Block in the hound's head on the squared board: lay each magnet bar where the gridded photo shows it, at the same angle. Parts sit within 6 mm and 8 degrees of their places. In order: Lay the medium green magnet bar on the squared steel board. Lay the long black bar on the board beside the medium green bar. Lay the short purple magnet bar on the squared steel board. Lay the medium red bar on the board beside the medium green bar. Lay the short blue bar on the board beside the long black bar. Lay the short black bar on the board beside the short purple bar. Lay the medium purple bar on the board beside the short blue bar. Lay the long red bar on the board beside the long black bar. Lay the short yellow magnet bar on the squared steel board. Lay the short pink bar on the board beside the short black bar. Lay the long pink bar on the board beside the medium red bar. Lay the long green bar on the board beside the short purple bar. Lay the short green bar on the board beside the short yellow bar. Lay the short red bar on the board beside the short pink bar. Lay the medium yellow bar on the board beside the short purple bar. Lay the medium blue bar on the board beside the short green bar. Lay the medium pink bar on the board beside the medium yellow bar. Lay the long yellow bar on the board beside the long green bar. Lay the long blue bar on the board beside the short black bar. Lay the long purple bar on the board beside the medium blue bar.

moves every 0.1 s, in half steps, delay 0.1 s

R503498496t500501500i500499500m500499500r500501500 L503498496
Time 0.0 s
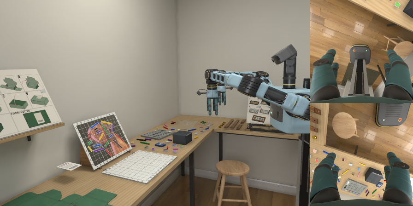C508 R628571702500600500485500401112t519434631i519566631m481566631r481434631e704527697 L584567597500600500515500599112t519566631i519434631m481434631r481566631e612525526

R503504496t500512500i500488500m500488500r500512500 L495500494501492502500
R503512496 L484500490503480505500
R501528497t500511499i500489499m500489499r500511499 L464500482507460510500
R501548497t500511499i500490499m500490499r500510499 L443498474513436514500
R502570499t500512500i500489500m500489500r500511500 L426498467518420518500
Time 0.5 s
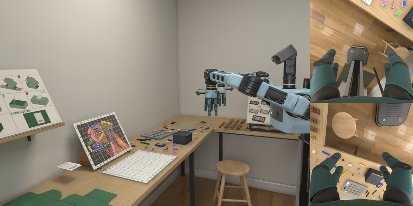C508 R628575702500600500485500401089t519448631i519553631m481553631r481447631e704527697 L580567595497600502500498600112t519566631i519434631m481434631r481566631e612525525

R504590498t500513500i500488500m500488500r500512500 L418498464522412518500
R504608498t500513500i500488500m500488500r500512500 L417500463524410517500
R503624496t500512500i500488500m500488500r500512500 L418500464528410515500
R503636496t500512500i500488500m500488500r500512500 L418500464531410514500
R503646496t500512500i500488500m500488500r500512500 L418498464535412512500
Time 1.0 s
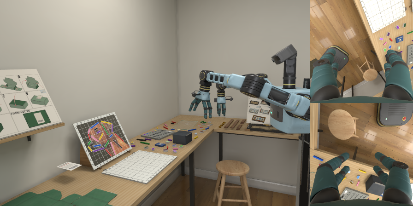C508 R628597702500600500485500401053t519467631i519536631m481536631r481464631e704531698 L562567588480597511441479578112t519566631i519434631m481434631r481566631e612525518

R503618496t500510500i500488500m500488500r500512500 L418500464538412510500
R503570496t500505500i500489500m500489500r500511500 L418500464539414508500
R504526498t500503500i500495500m500495500r500505500 L417500463543414506500
Ri500498499m500498499r500502499 L417500463546416504500e499508480
Rt500506499i500493498m500493498r500507498 L417498463549418505500e498510483
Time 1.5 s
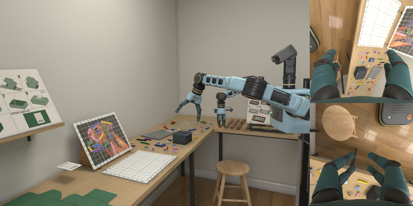C508 R628615702500600500485500401028t519479631i519522631m481522631r481478631e701537701 L543567582464591520410461518112t519566631i519434631m481434631r481566631e611527511

Rt500501500i500499500m500499500r500501500 L418498464553420503500
Rt500503499i500494499m500494499r500506499 L418498464554422501500
Rt500498501i500501501m500501501r500499501 L415500463557422499500
L416500465559426498500
L418500464563428496500
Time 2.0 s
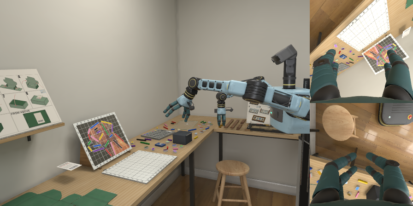C508 R628615702500600500485500401021t519481631i519519631m481519631r481481631e701537700 L524567574449581529419467451112t519566631i519434631m481434631r481566631e610530508

Rt500499500 L426500467560434495500
Ri500501500m500501500r500499500 L434500470554444496500
L451502477540460496500
L471502485526474498500
L488502493
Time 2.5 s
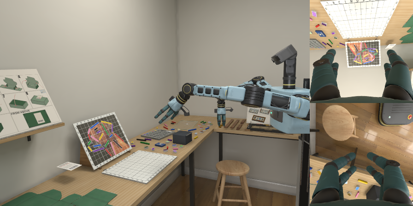C508 R628615702500600500485500401024t519480631i519520631m481520631r481480631e701537700 L509568569439571535448497415112t519566631i519434631m481434631r481566631e608535509

hold
L501500497
hold
L504500498502500499500
L504500498
hold
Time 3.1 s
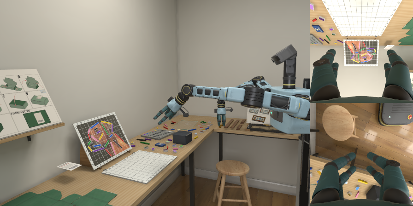C508 R628615702500600500485500401025t519480631i519520631m481520631r481480631e701537700 L508568568438570535451500413112t519566631i519434631m481434631r481566631e608536509

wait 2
R503498496 L505498496
R503496496
hold
L505498496
hold
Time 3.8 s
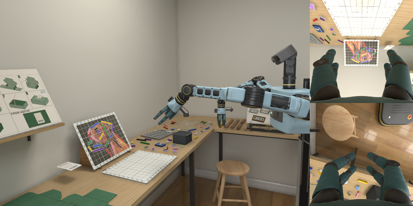C508 R628615702500600500485500401025t519480631i519520631m481520631r481480631e702536700 L508568568438570535451500413112t519566631i519434631m481434631r481566631e608536509

L503498496
hold
L507498496
L524498499496500495500
R503498496 L551498500491500487500
L590500503485500474500
L627504505480500463500
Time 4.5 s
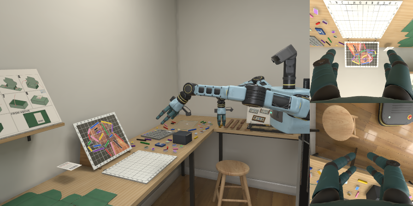C508 R628615702500600500485500401025t519480631i519520631m481520631r481480631e702536700 L513568568441573533451500413112t519566631i519434631m481434631r481566631e609535507

L649512505476500456500
L661522506475500452500e519460484
L661534506472500451500
L661544506472500451500
L660554504472500451500
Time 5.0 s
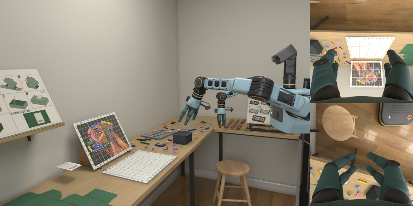C508 R628615702500600500485500401025t519480631i519520631m481520631r481480631e701536700 L545572570466592518452500413112t519566631i519434631m481434631r481566631e613526501

L656562504475500452500
L638568504477502458500
L615574504482502464500
L579580502488500475500
L547578501492500484500
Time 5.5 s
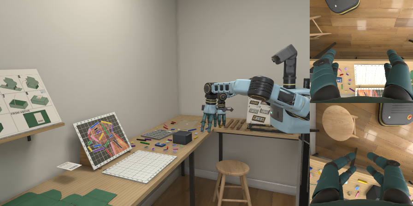C508 R628615702500600500485500401025t519480631i519520631m481520631r481480631e701536700 L574587571494600502451499413112t519566631i519434631m481434631r481566631e613526501

L522554500
L510526497
hold
hold
hold
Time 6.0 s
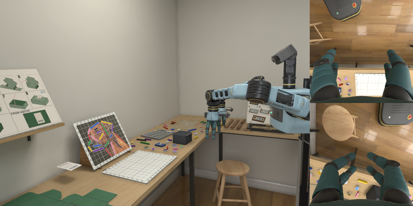C508 R628615702500600500485500401025t519480631i519520631m481520631r481480631e701536700 L579595571500600500451499413112t519566631i519434631m481434631r481566631e612529502

hold
hold
hold
L500500500
hold
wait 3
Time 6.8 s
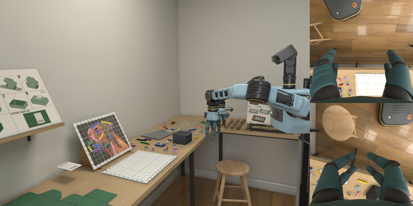C508 R628615702500600500485500401025t519480631i519520631m481520631r481480631e701536700 L578595571500600500451500413112t519566631i519434631m481434631r481566631e611529503

B502499500
B506498499
B511496498
B517494497
L499500498 B523491497
B529489496
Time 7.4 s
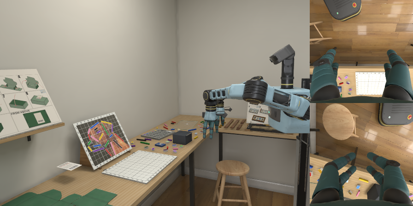C508 R625615704500600500484500401025t519480631i519520631m481520631r481480631e698537703 L575595574499600500451500413112t519566631i519434631m481434631r481566631e607530506

B534487495
B539486494
B543484493
B547482493
B551481492
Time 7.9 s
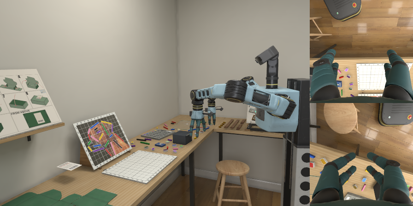C508 R610615716500600500483500402025t519480631i519520631m481520631r481480631e683536713 L557595586499600500449500414112t519566631i519434631m481434631r481566631e588529517

B555480492
B557478491
B559477491
B561477491
B563477490
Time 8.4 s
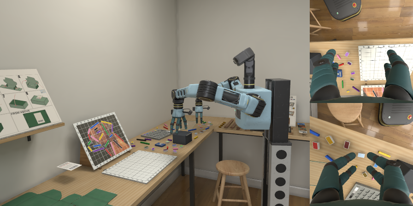C508 R587615734500600500479500402025t519480631i519520631m481520631r481480631e660536729 L530595606500600500446500416112t519566631i519434631m481434631r481566631e559529536

B563476490
B563476490
B563476491
B562477491
B560478491
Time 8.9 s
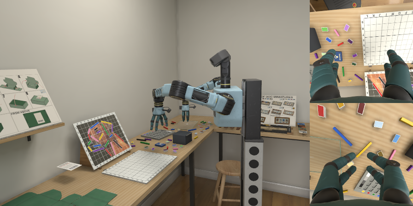C508 R562615756500600500476500403025t519480631i519520631m481520631r481480631e635536748 L500595630500600500443500418112t519566631i519434631m481434631r481566631e527529559

B557478491
B555479491
B552480492
B549482493
B545483493
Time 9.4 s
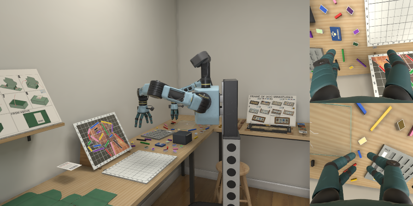C508 R540615777500600500473500404025t519480631i519520631m481520631r481480631e612536766 L474595653500600500441499420112t519566631i519434631m481434631r481566631e498529581

B540485494
B535487495
B530489495
B525491496
B520493497
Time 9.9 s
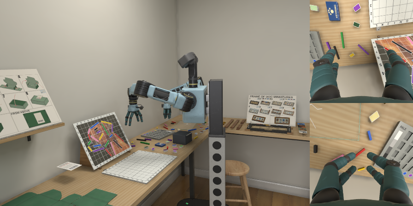C508 R525615791500600500471500404025t519480631i519520631m481520631r481480631e597536779 L456595669500600500439500421112t519566631i519434631m481434631r481566631e479529596

B514495498
B508497499
hold
hold
hold
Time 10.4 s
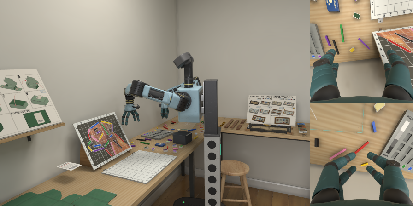C508 R520615796500600500470500405025t519480631i519520631m481520631r481480631e592536783 L451595674500600500438500421112t519566631i519434631m481434631r481566631e473529601

hold
hold
hold
hold
hold
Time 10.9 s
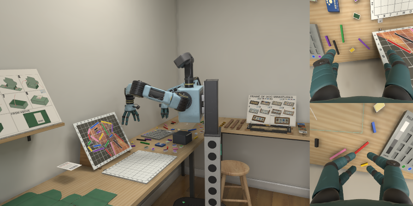C508 R520615796500600500470500405025t519480631i519520631m481520631r481480631e592536783 L451595674500600500438500421112t519566631i519434631m481434631r481566631e473529601

R521498506500494500500 L502500499t500490500i500510500m500510500r500490500
R545498518500486500500 Lt500488500i500512500m500512500r500488500
R583498537500472500500 L504504505t500489500i500511500m500511500r500489500
R615498553500460500500 L507506510500498500500t500489500i500511500m500511500r500489500
R637498562500454500500 L509508518t500489500i500511500m500511500r500489500
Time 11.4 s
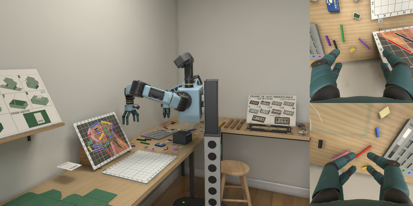C508 R526615799500600499477500403025t519480631i519520631m481520631r481480631e595531780 L451596674500600500438500421094t519555631i519445631m481445631r481555631e473529601

R648498566500452500500 L510510526500496500500t500489500i500511500m500511500r500489500
R649498568502450499500 L513512536t500489500i500511500m500511500r500489500
R650498569502448499500 L515516539500496500500t500489500i500511500m500511500r500489500
R649498568502448499500 L517518543t500489500i500511500m500511500r500489500
R649498568502448499500e545514474 L517520543501496502500t500488500i500511500m500511500r500489500
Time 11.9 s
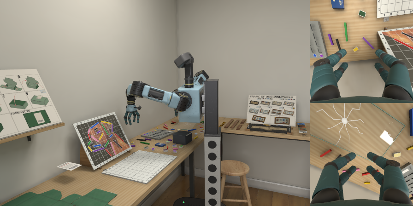C508 R556615813499600500513500401025t519480631i519520631m481521631r481480631e607522770 L453598680500600499440499420061t519538631i519460632m481460632r481540632e473531607

R649502568501450497500e540524482 L517522545503494501500t500488500i500512500m500512500r500488500
R649508568501450497500e534534492 L516524546t500494500i500512500m500512500r500488500
R649518568501448497500 L516526546502494499500t500494499i500506499m500506499r500494499
R649528568501448497500 L516530546i500506499m500506499r500494499
R646538567502448499500 L517532545500496500500t500496499i500505499m500505499r500495499
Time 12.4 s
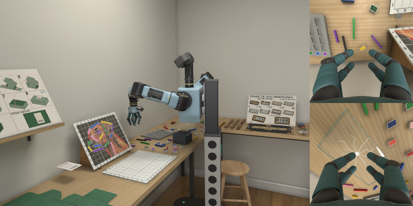C508 R588616828499600499548500412025t519480631i519520631m481520631r481480631e616527766 L456603691500600500443500418032t519524631i519475632m481475632r481525631e473533617

R643546566502450499500 L517534545501496502500t500499500i500503500m500503500r500497500
R626554558502456499500 L517534543501494502500t500497500i500504499m500504499r500496499
R606562548501462497500 L517536543t500501500i500499500m500499500r500501500
R570566535503474496500 L515538539502496499500t500501500i500500501m500500501r500500501
R541564520503484496500 L514540538502496499500i500499501m500499501r500501501
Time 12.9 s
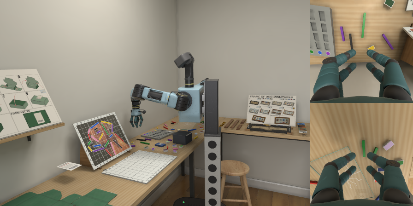C508 R617627842498600499575501433025t519480631i519520631m481520631r481479631e616542771 L460611701500600499446499416023t519520631i519480630m481480630r481520630e474538627

R516544510 L512540534
L512542530500496500500
L510542526
R499500498 L509544522
L506544517503498501500
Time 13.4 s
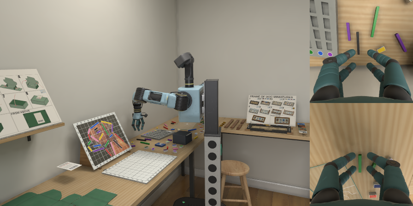C508 R622636845500600500579500439025t519480631i519520631m481520631r481480631e612549775 L462620709501600499448500414026t519521631i519479631m481479631r481521631e476544636

L506546513
L505546506
L504548505
L503546501
L502544499
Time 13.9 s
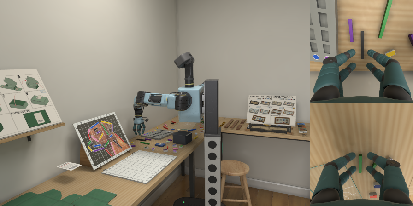C508 R622636845500600500579500439025t519480631i519520631m481520631r481480631e612549775 L463630712500600500449500414026t519521631i519479631m481479631r481521631e478550640

L502532499
hold
hold
hold
hold
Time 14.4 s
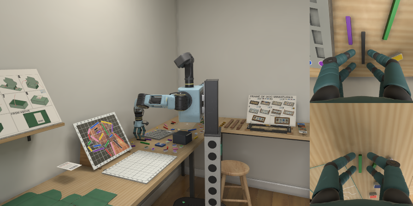C508 R622636845500600500579500439025t519480631i519520631m481520631r481479631e612549775 L463636712500600500449500414026t519521631i519479631m481479631r481521631e478554641

hold
hold
R500498496
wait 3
R499492494510500493500
R496488493519500484500
R494488492531500476500e524440472
R491490491536502474500e513436476
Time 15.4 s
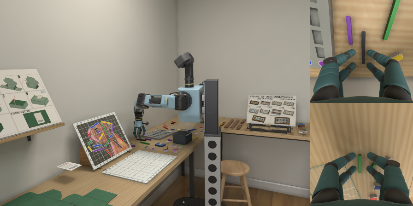C508 R622635844506600506579499439025t519480631i519520631m481520631r481479631e614546774 L463636712500600500449500414026t519521631i519479631m481479631r481521631e478554641

R490494494532502478500e502450486
R491496495522500485500
hold
R498500496
hold
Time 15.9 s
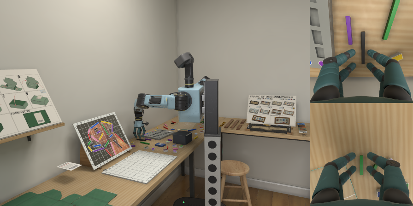C508 R620635844518596523579500438025t519480631i519520631m481520631r481479631e615535770 L463636712500600500449500414026t519521631i519479631m481479631r481521631e478554641

hold
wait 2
R502512499500502500500t500505500i500495500m500495500r500505500 L500512491500498500500t500496501i500506500m500506500r500494500
R502526499 L498526487498496501500
R502530499t500505500i500495500m500495500r500505500 L498532487t500495500i500506500m500506500r500494500
R502524499t500505500i500495500m500495500r500505500 L498526492t500494500i500506500m500506500r500494500
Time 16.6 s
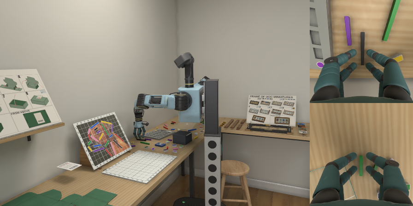C508 R621637844519596523578500438018t519483631i519517631m481517631r481483631e615536771 L463638711500600500450500413019t519518631i519483631m481483631r481517631e478555641

R502514499t500505500i500495500m500495500r500505500 L500514496t500494500i500506500m500506500r500494500
R501506497t500506500i500495500m500495500r500505500 Lt500494500i500506500m500506500r500494500
Rt500506500i500495500m500495500r500505500 Lt500494500i500506500m500506500r500494500
Rt500506500i500495500m500495500r500505500 L501502497500500500500t500498499i500503499m500503499r500497499
Rt500505500i500495500m500499500r500503500 L501488497t500496497i500508496m500508496r500493496
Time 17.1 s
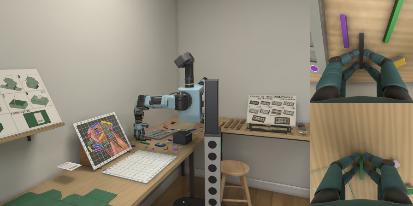C508 R621639844518596523578500437003t519491631i519511631m481512631r481488631e614538772 L463641711500600500451500413006t519511632i519489632m481488632r481511632e478556642

R499502498i500495500r500500499 L502472495t500495497i500510495m500510495r500491495
R501488497t500503498i500496498m500494498r500506498 L506458484500504500500
R500472496m500493498r500506498 L514452464500510500500
R494454483i500496497r500506498 L525454428500520500500i500508497m500508497
R482448464i500496498m500494498 L537458393500528500500
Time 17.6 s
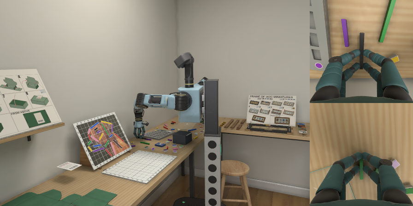C508 R621638844519596523578500438000t519495631i519508631m481511631r481489631e614537772 L463636709500600500449500414004t519511631i519490631m481490631r481510631e476552638

R469450446 L545464369500534500500
R465456437 L550470360499538498500
R469468446 L550478362499538498500e490452385
R480478463 L549486367499538498500
R489490481 L543492383497532499500
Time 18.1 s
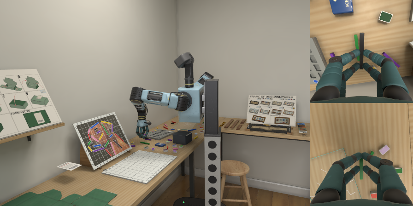C508 R615629835519595524578500438000t519495631i519508631m481511631r481489631e615525765 L472628683499600501430500429005t519511631i519490631m481490631r481510631e471540614

L536496405496526497500
L525498437496518497500
L513500463
R502498499t500502499 L506500481
L503500492500502500500
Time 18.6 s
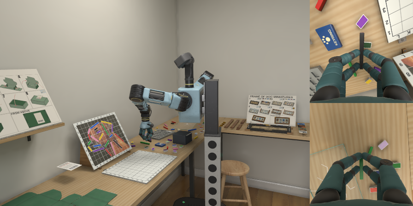C508 R614627832519596523578500438000t519495631i519508631m481511631r481489631e615524764 L479627665500600500418500442005t519511631i519490631m481490631r481510631e472536598

hold
Ri500497499
hold
L501500497
Ri500497498 B498502504
B493509514
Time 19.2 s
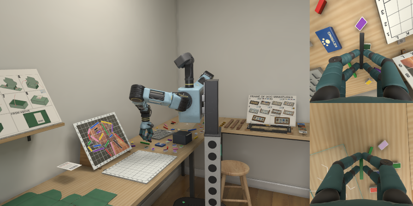C508 R614627833519596523578500438000t519495631i519508631m481511631r481489631e616524764 L479627665500600500418500443005t519511631i519490631m481490631r481510631e472536598

L502500495500500500500 B485519529
B477529544
B470537557
B466542566
L502498499 B463545571
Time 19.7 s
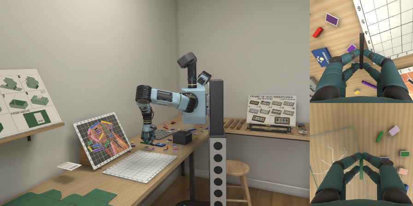C508 R597627823516596525585500448000t519495630i519508630m481511631r481489631e608523754 L484628640500600500425500433005t519511631i519490631m481490631r481510631e486536572

B462546572
B462544570
B466540565
B471535555
B478528543
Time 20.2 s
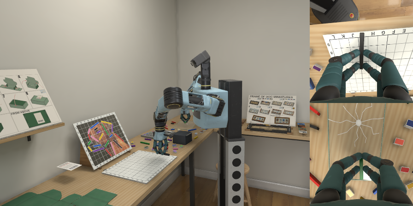C508 R568627796509595528596500471000t519495630i519508630m481511631r481489631e595524734 L506627590500600500445500416005t519511631i519490631m481490631r481510631e524536526

B486518528
B494508513
hold
hold
hold
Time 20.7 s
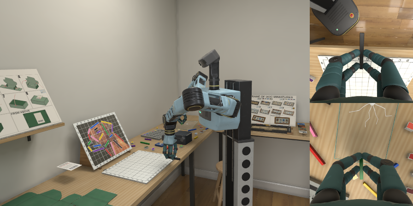C508 R559627785506595529598500480000t519495630i519508630m481511631r481489631e592524725 L516627574500600500453500412005t519511631i519490631m481490631r481510631e540536512

hold
hold
hold
hold
R498496496500498500500
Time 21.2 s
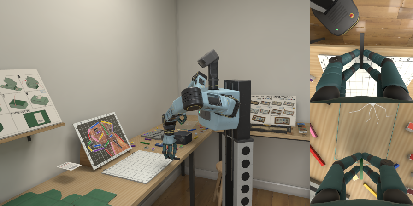C508 R559627786506595529598500480000t519495630i519508630m481511631r481489631e592524725 L516627575500600500453500412005t519511631i519490631m481490631r481510631e540536512

R489478481499492498500
R474458457496480495500
R451446422491464491500
R429444390487448486500
R416450370484438486500
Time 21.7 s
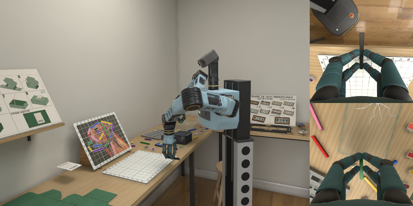C508 R555622780506596528599497490000t519495630i519508630m481511632r481489631e593520723 L516627575500600500453500412005t519511631i519490631m481490631r481510631e540536512

R412458361482434486500e502478486
R415468359482432486500e497490495
R417476358481432489500
R421486356482432491500
R422492353482432491500
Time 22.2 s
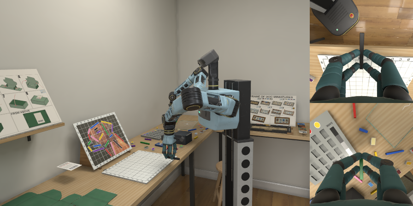C508 R537614751505598520592488537000t519495630i519508630m481511631r481489631e592514720 L516627575500600500453500412005t519511631i519490631m481490631r481510631e540536512

R425498352483430493500
R427498351483430493500
R430500352482432495500
R432498351482432495500
R435500349481432498500
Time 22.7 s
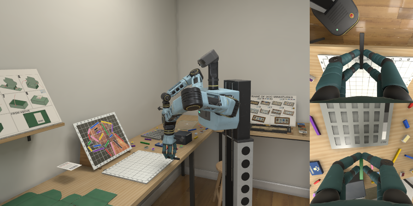C508 R520613720504599511562489578000t519495630i519508630m481511631r481489631e583519725 L516627575500600500453500412005t519511631i519490631m481490631r481510631e540536512

R436498346482430500500
R440500345483430502500
R442498346483430502500
R444500345484430503500
R447500346484432503500e377722471
